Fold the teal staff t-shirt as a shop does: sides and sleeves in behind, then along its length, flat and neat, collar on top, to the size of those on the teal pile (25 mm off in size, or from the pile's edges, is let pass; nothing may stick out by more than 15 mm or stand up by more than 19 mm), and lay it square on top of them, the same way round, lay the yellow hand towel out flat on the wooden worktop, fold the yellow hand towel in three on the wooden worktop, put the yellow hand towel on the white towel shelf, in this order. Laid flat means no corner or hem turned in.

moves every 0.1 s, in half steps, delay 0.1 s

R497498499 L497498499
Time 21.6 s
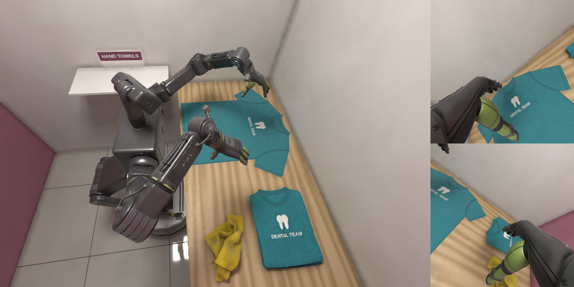C555 R526664349500600499600500509096t515488623i521606624m504606625r487607622l472604602e462633283 L564672445499600500400499492096t515512623i521394624m504394625r487393622l472396602e493663489

hold
R499496496
R502494489501502497500
R505492479501504497500e488502493
R508492473502506496500e482502491
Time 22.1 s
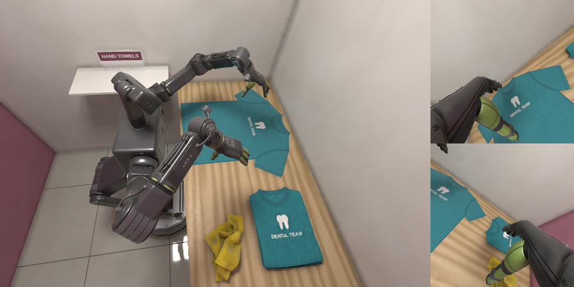C555 R526663347501600500600499508096t515488623i521606624m504606625r487607622l472604602e461634282 L564672445499600500400499492096t515512623i521394624m504394625r487393622l472396602e493663489

R508490466502506496500e479506487
R508488456501506494500e479510483
R510486447503508493500e475512481
R513486441504510492500e471514479
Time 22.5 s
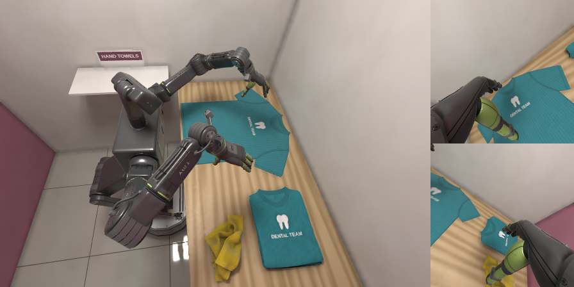C555 R529661339505600501600495503096t515488623i521606624m504606625r487607622l472604602e456636279 L564672445499600500400499492096t515512623i521394624m504394625r487393622l472396602e493663489

R513488433504510492500e468518478 L498498501
R510490426504510492500e467522477
R508494419504510492500e466526475
R507496415505510494500e468530474
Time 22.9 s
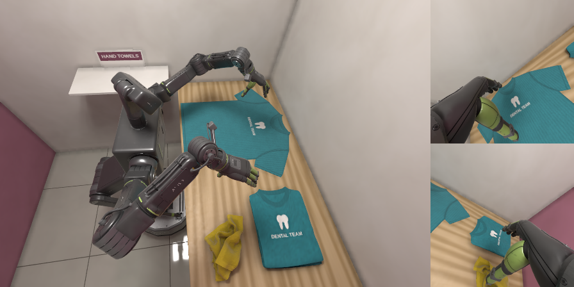C555 R532659324510599505599490495096t515488623i521606624m504606625r487607622l472604602e448641273 L564672445499600500400499492096t515512623i521394624m504394625r487393622l472396602e493663489

R507502411507512493500e468534474
R507508408507510493500e469540473
R506516409505508494500e474544472
R504524410505508494500e475546474
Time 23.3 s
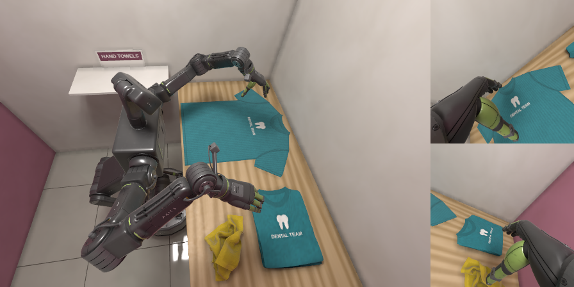C555 R535661301516598510598485486096t515488623i521606624m504606625r487607622l472604602e442650267 L564672445499600500400499492096t515512623i521394624m504394625r487393622l472396602e493663489

R506532413507506495500e478550474
R507540418507504495500e483554475
R510550426508504497500e489556476
R513558433506500498500e495558479
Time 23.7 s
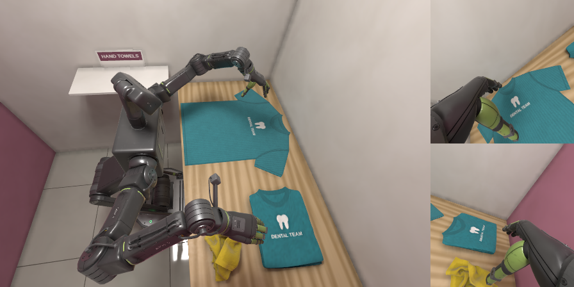C555 R536669285520597515597483482096t515488623i521606624m504606625r487607622l472604602e438662261 L564671444499600500400499492096t515512623i521394624m504394625r487393622l472396602e493663489

R518564444504498499500
R521568456502496499500
R526572468502492499500e515554487
R531574481500490500500e528560488
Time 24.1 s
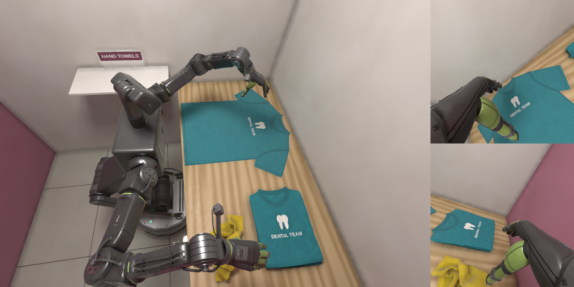C555 R542685272520596520597483485096t515488623i521606624m504606625r487607622l472604602e440674258 L564671444499600500400499492096t515512623i521394624m504394625r487393622l472396602e493663489

R536574492498488501500e530554491
R538572503496486501500e537546494
R542568515493482500500e539538497
R545564523490480500500e543530500
